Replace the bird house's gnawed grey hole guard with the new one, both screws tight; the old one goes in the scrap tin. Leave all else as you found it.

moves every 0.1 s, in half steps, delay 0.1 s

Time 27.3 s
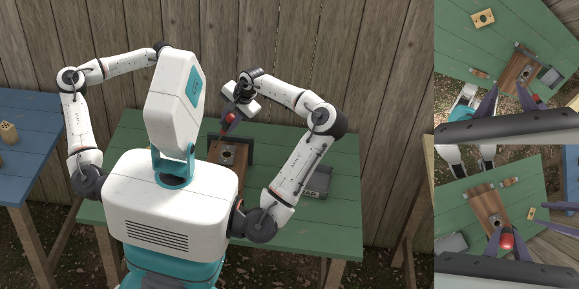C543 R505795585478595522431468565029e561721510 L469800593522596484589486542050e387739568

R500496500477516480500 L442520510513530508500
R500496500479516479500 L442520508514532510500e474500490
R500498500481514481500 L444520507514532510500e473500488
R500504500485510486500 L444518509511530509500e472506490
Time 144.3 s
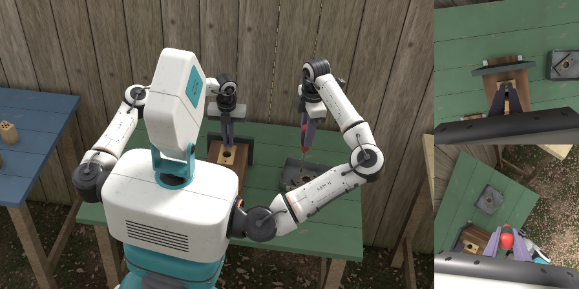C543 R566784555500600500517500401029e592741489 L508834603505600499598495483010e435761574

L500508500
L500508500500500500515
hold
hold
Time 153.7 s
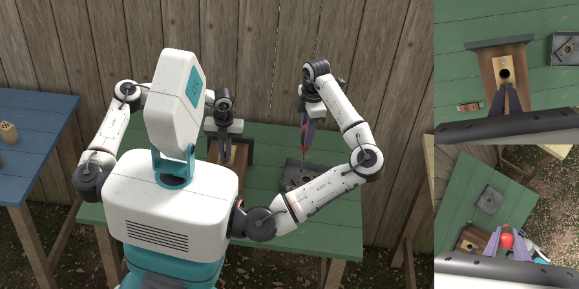C543 R566784555500600500517500401029e592741489 L505835585504600500598496483010e428757576

hold
hold
hold
hold
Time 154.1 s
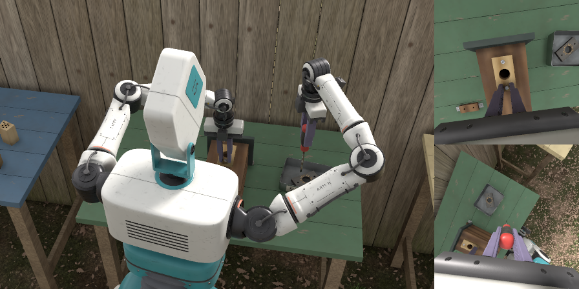C543 R566784555500600500517500401029e592741489 L505835585504600500598496483024e428757576

hold
hold
L500480500
L500462500
L500460500
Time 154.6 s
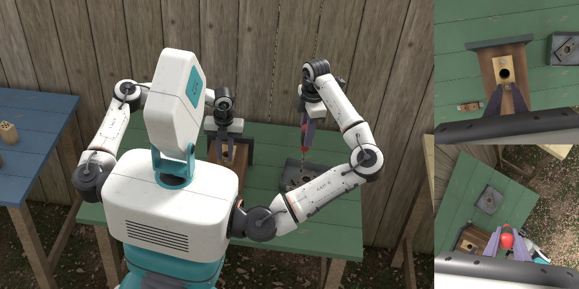C543 R566784555500600500517500401029e592741489 L505831585504600500598496483024e428755575

R498500501 L498468501500500500522
R485500507500496500500 L490462503
R469500514500488500500 L476452503
R443502526500480500500 L452460509501502502500e456472499
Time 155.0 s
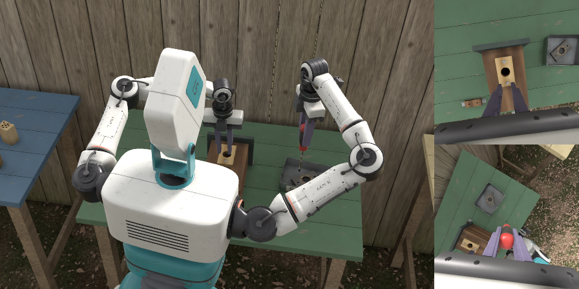C543 R563785556501600500521500402029e591741491 L502822586505600500598495483045e425751575

R422504537500472500500 L429472514501506502500e437476501
R410504546500468500500 L413482517499506503500
R406504547501468502500 L407486519499504503500
R404504547501468502500e449484563 L405486520501506502500
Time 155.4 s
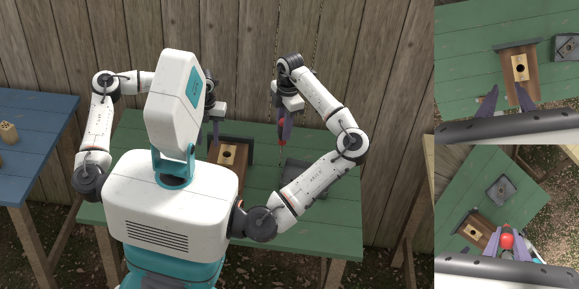C543 R544786566500600499543499410029e582738504 L485817589503600500598497479046e409747575

R405504545501466502500e442484561 L405486518501506502500
R405504545503466501500 L405486518499506503500
R406506547502468499500 L405488518499506504500
R408510546502468499500 L407488517
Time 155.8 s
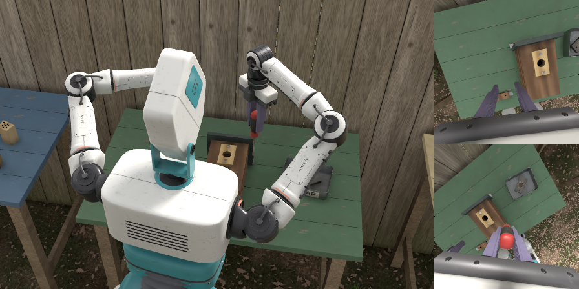C543 R525787574500600500562500422029e572736514 L466815593503600500597498475046e394747573

R411516543501472502500 L407488519499504504500
R427528534501480502500 L409486518501506502500
R445538526502488499500 L417488516501506502500
R469534516 L438490511
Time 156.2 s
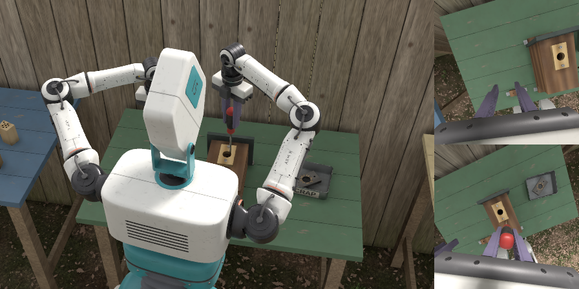C543 R506793583500600500576500435029e555739528 L443812597501600501596499471046e374750567

R488524508501492502500 L463494508499502503500
R499512503501458502500e503508503 L482498504e492494494
R500504500500420500500e503508503 L494500502501500502500
R499500498500404500500
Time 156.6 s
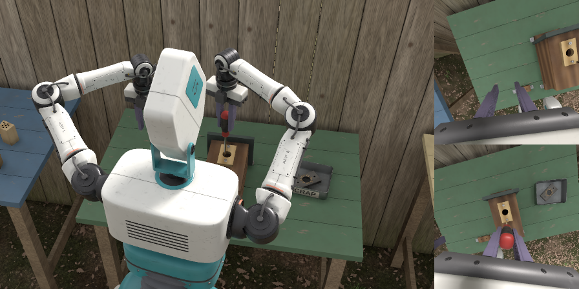C543 R504796584500600500593500463029e555741529 L438811598500600500595500470046e371750565

R500500500499408498500 L502500499
R503498501499444498500
R500500500500480500500
hold
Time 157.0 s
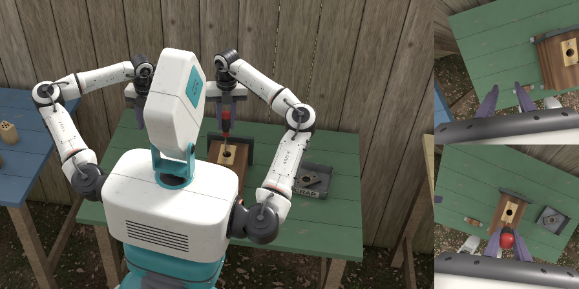C543 R504796584500600500600500506029e555743530 L438811598500600500595500470046e371750565

hold
R500498500
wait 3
R502510499
R503520501
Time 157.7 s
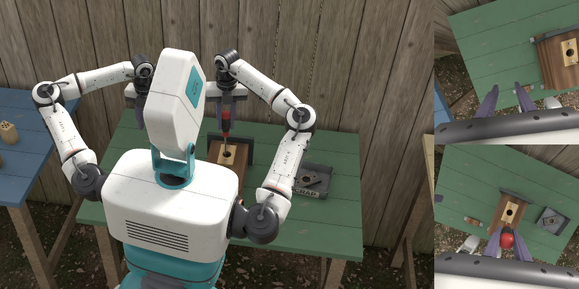C543 R504796584500600500600500506029e555743530 L438811598500600500595500470046e371750565

R503524501
R500522500500508500500
R500514500500546500500
R500506500498588501500e498486494
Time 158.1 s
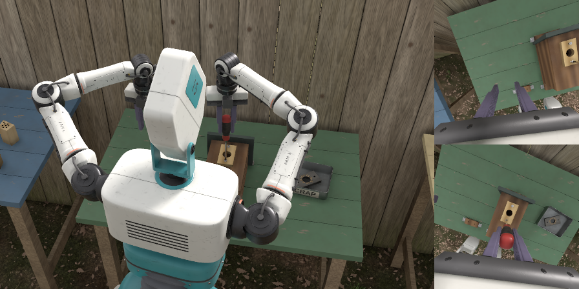C543 R505801585500600500600500499029e556745531 L438811598500600500595500470046e371750565

R500506500498606501500
R500506500500610500500
R499506498500610500500
R500506500501610502500
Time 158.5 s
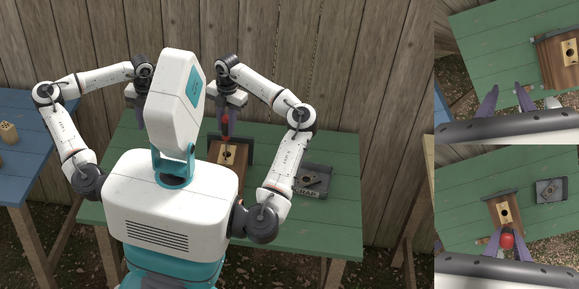C543 R505801585500600500570500428029e555741529 L438811598500600500595500470046e371750565

R500506500499610503500e495480491
R498506501499610503500
R498506501500610500500
R498506501500610500500
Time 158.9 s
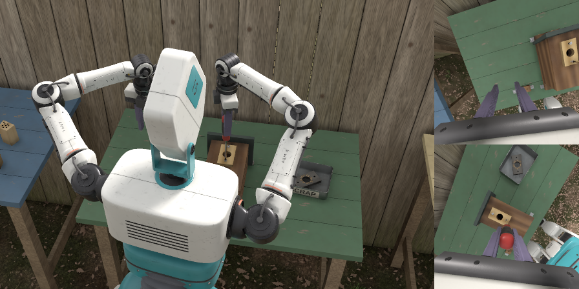C543 R505801585500600500494500400029e554737528 L438811598500600500595500470046e371750565

R498506501501612502500
R498506501501612502500e493478490
R498506501501610502500
R498506501501610502500
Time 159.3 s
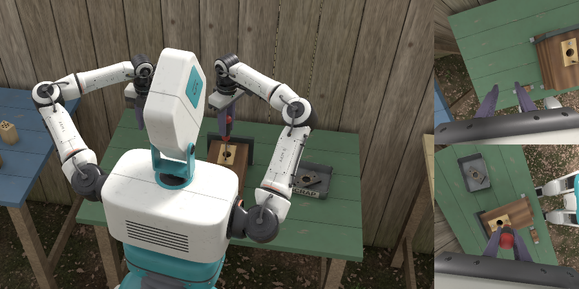C543 R505801584500600500428500430029e552733526 L438811598500600500595500470046e371750565

R499506503500610500500
R499506503500610500500e484476488
R500506500502610499500
R500506500502610499500
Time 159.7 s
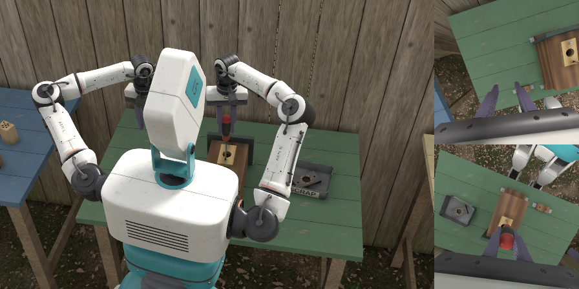C543 R505801585500600500400500506029e549729524 L438811598500600500595500470046e371750565

R501506502500610500500
R501506502500610500500e475476487
R500506500500612500500
R500506500502612499500e481484492
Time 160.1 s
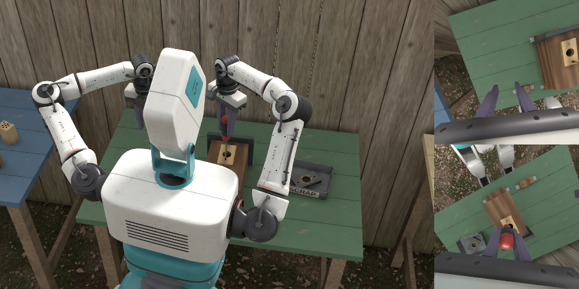C543 R505801585499600500446500584029e544723521 L438811598500600500595500470046e371750565

R500506500500610500500
R501506502500602500500e496498501
R500506500499564498500
hold
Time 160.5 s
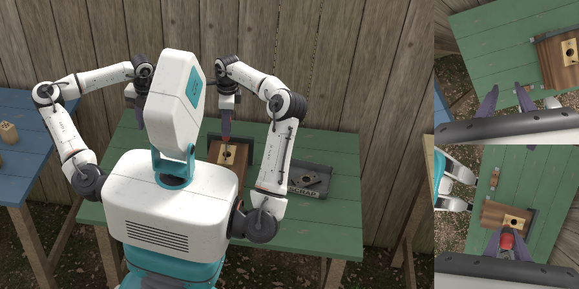C543 R505801585500600500520500598029e542721520 L438811598500600500595500470046e371749565

R502506499500504500500
hold
R501504502
R501492502
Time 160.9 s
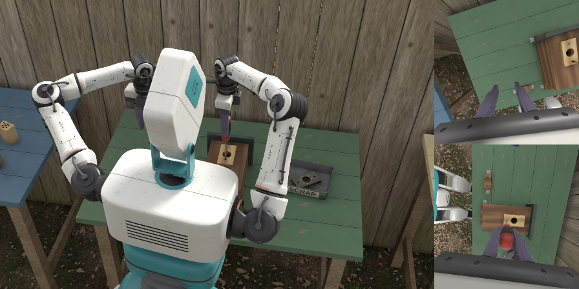C543 R505801585499600501524500597029e543721520 L438811598500600500595500470046e371750565

R500482500499492498500
R500482500500456500500
R499492498500416500500
R500500500500400500500
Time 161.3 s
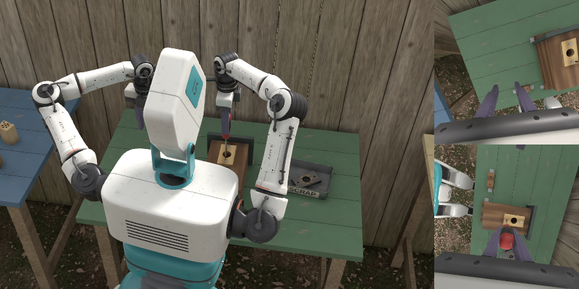C543 R505798585500600500509500600029e543722521 L438811598500600500595500470046e371750565

R500502500500398500500
R500500500500396500500
R500500500500396500500
R500500500500396500500
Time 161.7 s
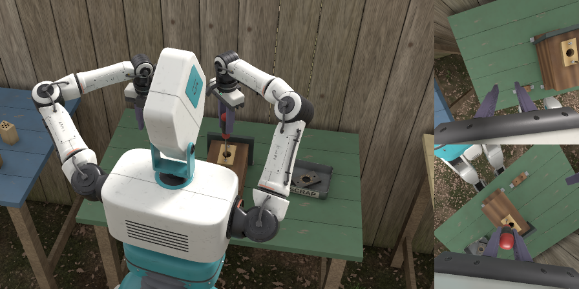C543 R505798585500600500437500577029e548727523 L438811598500600500595500470046e371750565

R500500500500396500500
R500500500502396499500
R500500500502396499500
R500500500499396498500e506516506
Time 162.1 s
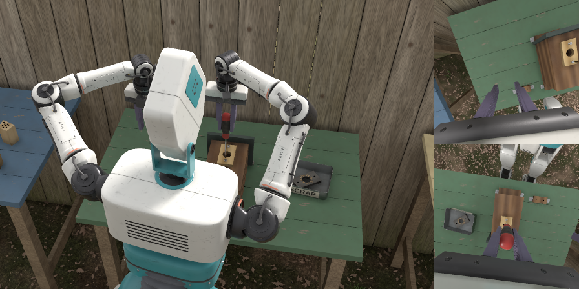C543 R505798585500600501400500498029e553733526 L438811598500600500595500470046e371750565

R500498500500396500500
R498498501500396500500
R500500500500396500500
R500502500499396498500
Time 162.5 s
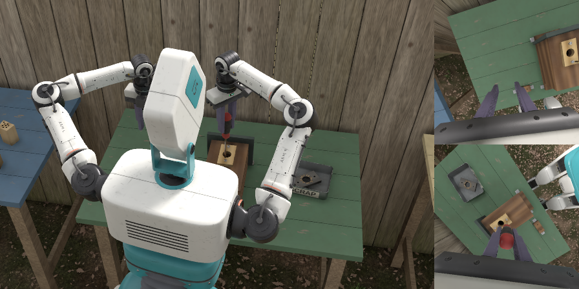C543 R505798585499600501431500427029e554737528 L438811598500600500595500470046e371750565

R500500500499396498500e502514508
R500500500499396498500
R500500500500396500500
R500500500498396501500
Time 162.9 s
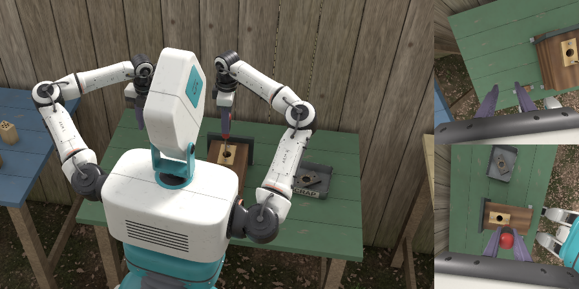C543 R505798585500600500504500400029e555741529 L438811598500600500595500470046e371750565

R500500500500396500500
R499500498499394498500e499510504
R499500498499394498500
R500500500500396500500
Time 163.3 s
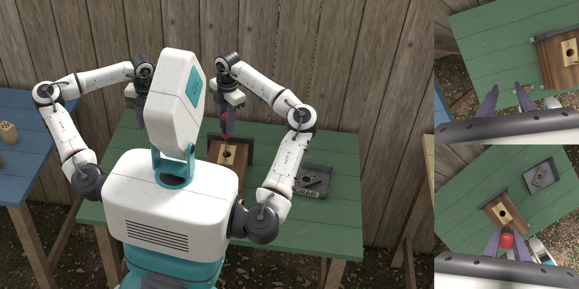C543 R505798585500600500568500426029e556743530 L438811598500600500595500470046e371750565

R501502502500404500500
R500514500500440500500
R500524500500486500500
R500518500500542500500
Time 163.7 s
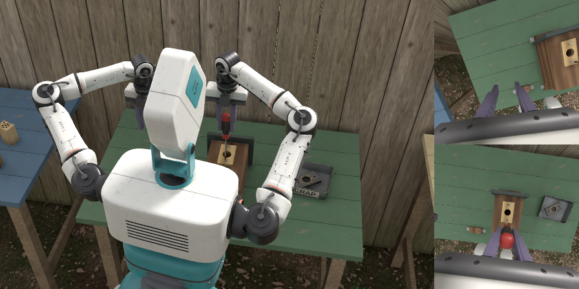C543 R505800585500600500599500483029e556747532 L438811598500600500595500470046e371750565

R500508500500584500500e500486494
R500508500500602500500
R500508500500606500500
R500508500500606500500
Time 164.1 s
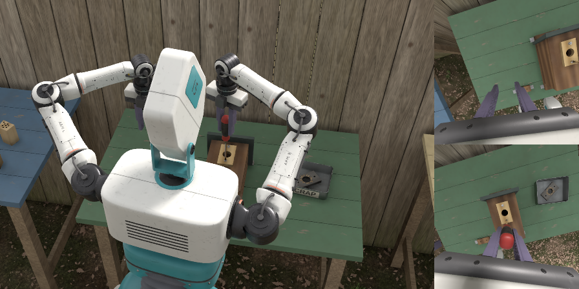C543 R505801585500600500578500437029e556745531 L438811598500600500595500470046e371750565

R500508500500606500500
R500508500501606502500
R501508502501606502500e498482492
R501508502499608503500e496480493
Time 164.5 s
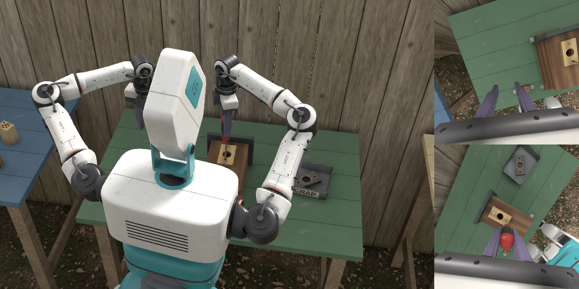C543 R505801584500600501509501400029e556742530 L438811598500600500595500470046e371750565

R498508501500608500500
R498508501500606500500
R500508500501606502500
R501508502501606502500
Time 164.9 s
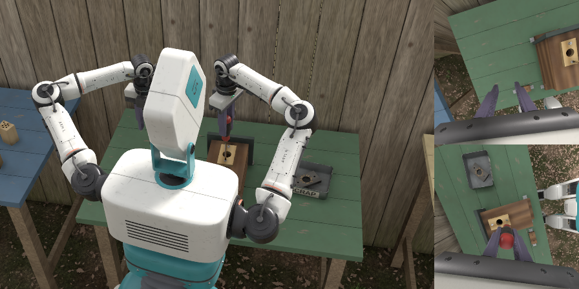C543 R505801585500600500428500431029e554737528 L438811598500600500595500470046e371749565

R501508502501606502500e491480490
R498508501500608500500
R498508501500608500500
R501508502500606500500
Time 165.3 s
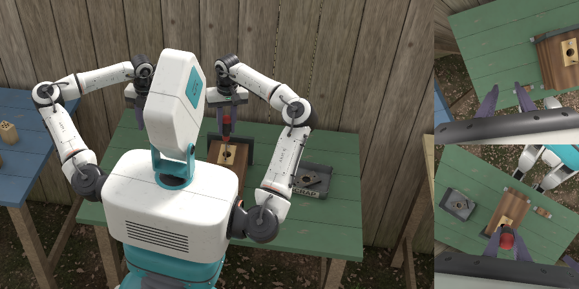C543 R505801584500600500400500504029e552733526 L438811598500600500595500470046e371750565

R501508502501606502500
R500508500500606500500
R500508500500606500500e484474488
R500508500500606500500
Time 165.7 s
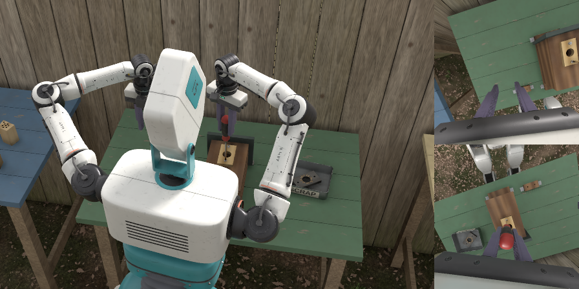C543 R505801584500600500433500574029e549728524 L438811598500600500595500470046e371750565

R500508500500608500500
R501508502500608500500
R501506502500600500500
R500506500500562500500
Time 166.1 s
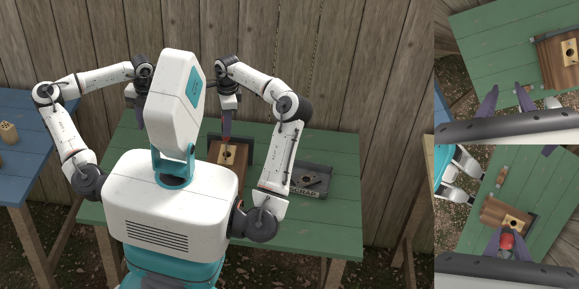C543 R505801585500600500497500600029e546724522 L438811598500600500595500470046e371750565

hold
hold
R501506502500502500500
R501504502
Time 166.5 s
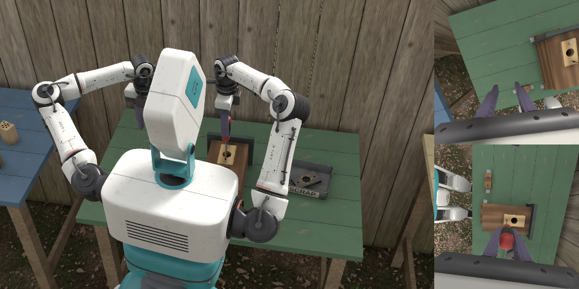C543 R505801584500600500524500597029e544723521 L438811598500600500595500470046e371750565

R501494502
R500484500500494500500
R500482500500456500500
R500492500500416500500
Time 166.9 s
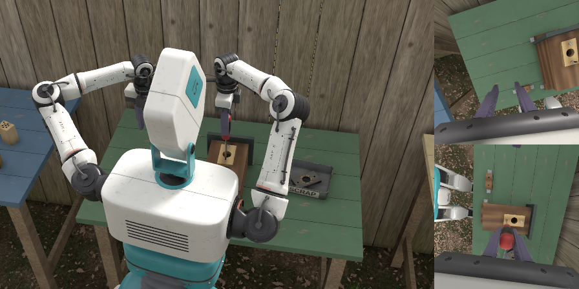C543 R505799585500600500509500600029e545723521 L438811598500600500595500470046e371750565

R502500499500400500500
R500502500500398500500
R500500500500396500500e513516508
R500498500500396500500
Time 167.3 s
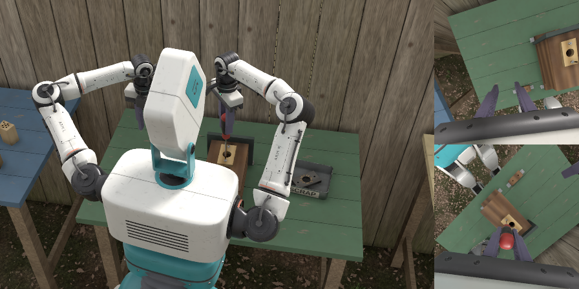C543 R505799585500600500437500577029e549728524 L438811598500600500595500470046e371750565

R500500500500396500500
R501500502502396499500
R500500500500396500500
R499500498500396500500
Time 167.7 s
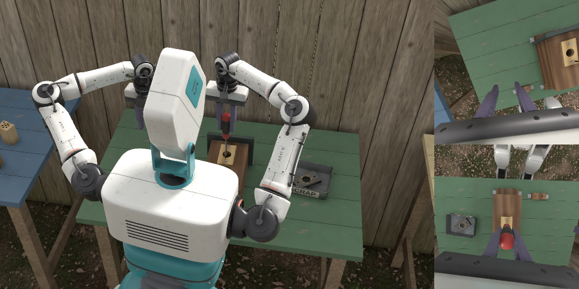C543 R505799585500600500400500509029e552732526 L438811598500600500595500470046e371750565

R500500500500396500500
R500500500499396498500e504516507
R500500500500396500500
R500500500500396500500
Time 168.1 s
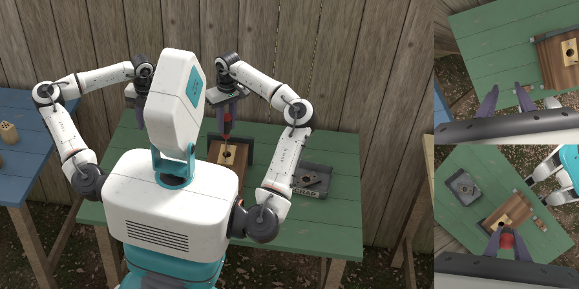C543 R505799585500600500424500435029e554737528 L438811598500600500595500470046e371750565

R500500500500396500500
R500500500500396500500
R498500501500394500500e502512506
R500500500499394498500
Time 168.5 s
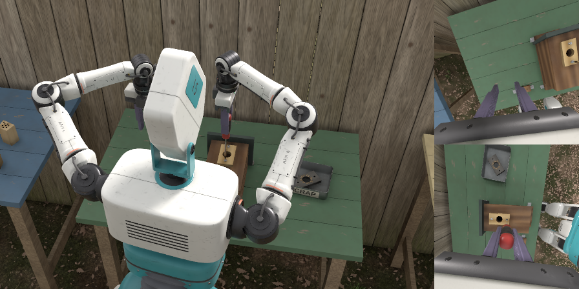C543 R505799585499600500494500400029e555741529 L438811598500600500595500470046e371750565

R500500500499396498500
R498500501500396500500
R500500500500396500500
R499500498500396500500
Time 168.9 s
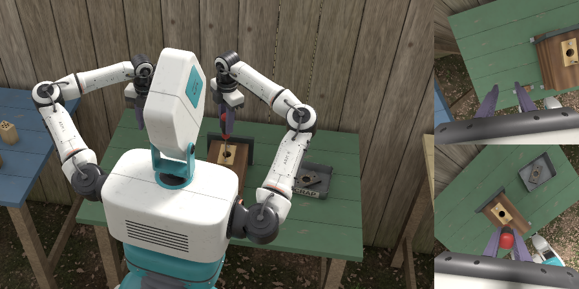C543 R505799585499600500560500420029e555743530 L438811598500600500595500470046e371750565

R500498500500396500500
R500502500499402498500e501508502
R500514500499440498500
R500522500500488500500
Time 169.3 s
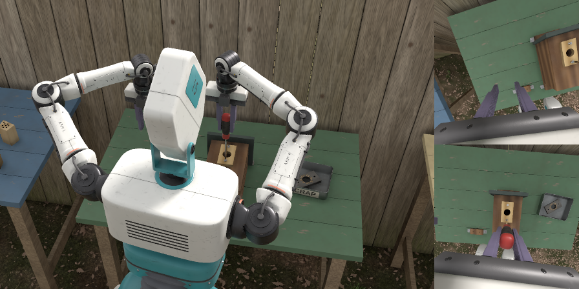C543 R505800585500600500599500483029e556747532 L438811598500600500595500470046e371750565

R500518500500542500500
R500508500501584502500
R500508500500602500500
R500508500500606500500
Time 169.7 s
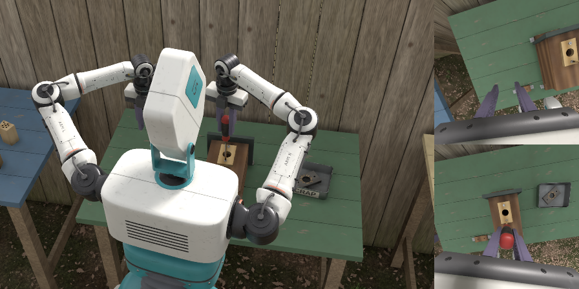C543 R505801585500600500578500437029e556746531 L438811598500600500595500470046e371750565

R500508500501606502500e500484494
R501508502501606502500e499484492
R501508502501606502500e498486494
R501508502500606500500e498486494
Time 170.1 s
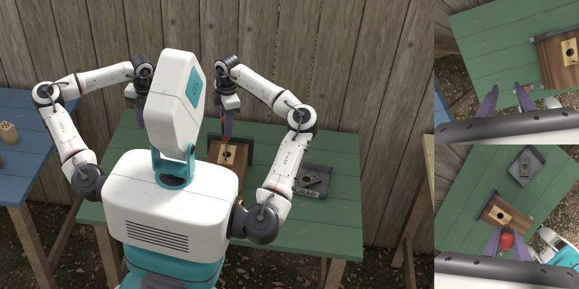C543 R505801584500600500509500400029e556742530 L438811598500600500595500470046e371750565

R500508500500608500500e498486494
R500508500501608502500e498486494
R501508502501606502500e496484493
R501508502500606500500
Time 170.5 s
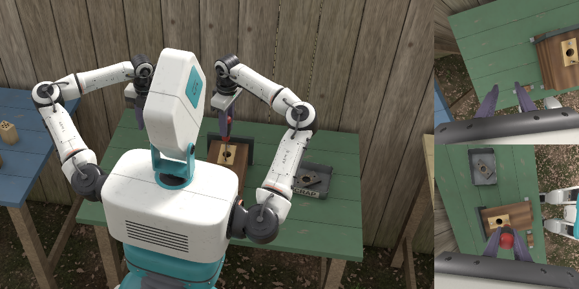C543 R505801584500600500435500424029e555739528 L438811598500600500595500470046e371750565

R499508503500606500500
R500508500500606500500
R500508500501608502500
R500508500501608502500
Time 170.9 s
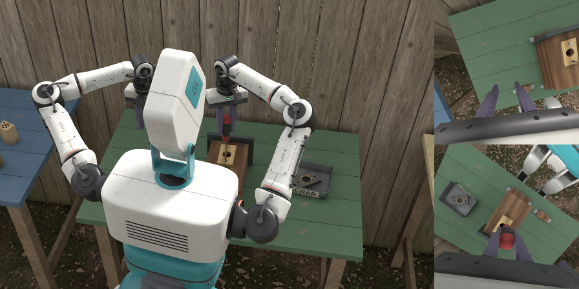C543 R505801584500600500400500494029e553735527 L438811598500600500595500470046e371750565

R501508502500606500500e489478491
R499508503500606500500e484474490
R501508502500606500500
R500508500500606500500
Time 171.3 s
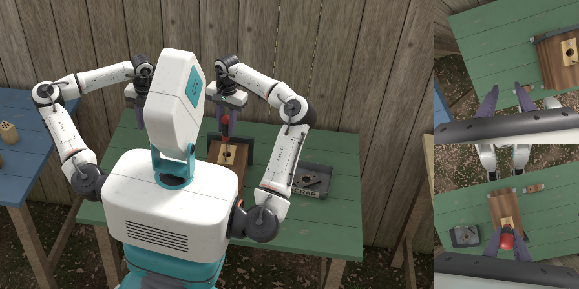C543 R505801585500600500426500567029e550730525 L438811598500600500595500470046e371750565

R500508500500608500500
R500508500500608500500
R500508500500606500500
R500508500500598500500e478478490
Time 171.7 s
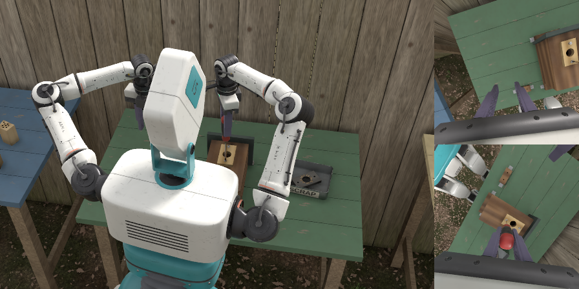C543 R505801584500600500497500600029e547726523 L438811598500600500595500470046e371750565

R501506502500562500500
R501506502500524500500
hold
hold
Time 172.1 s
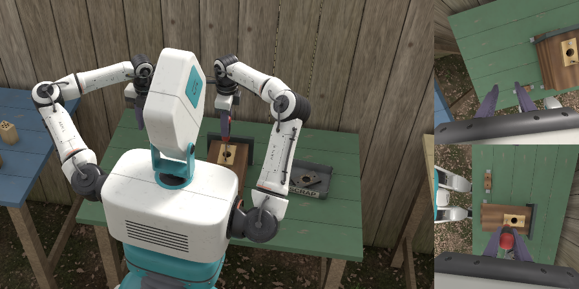C543 R505801585500600500524500597029e545724522 L438811598500600500595500470046e371750565

R500494500
R500484500500494500500
R500484500500456500500
R501492502500416500500
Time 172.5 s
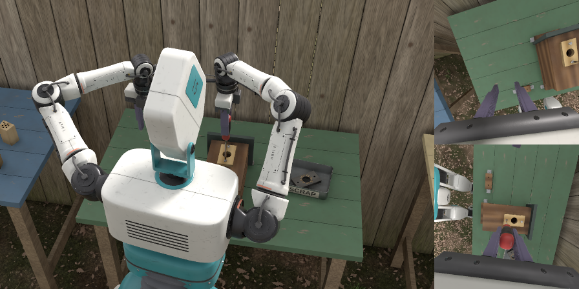C543 R505799585500600500518500598029e545723521 L438811598500600500595500470046e371750565

R501498502500400500500
R500500500500396500500
R499500498500396500500
R500500500500396500500
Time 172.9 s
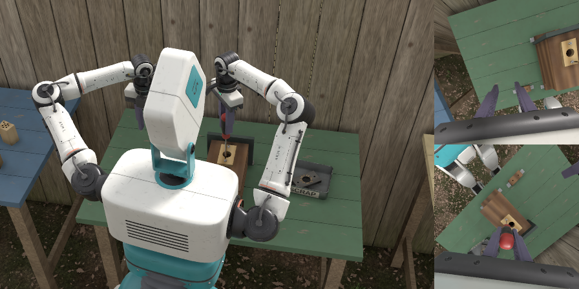C543 R505799585500600500437500577029e550729524 L438811598500600500595500470046e371750565

R500500500500396500500e511516507
R500500500500396500500
R500500500500396500500
R500500500502396499500
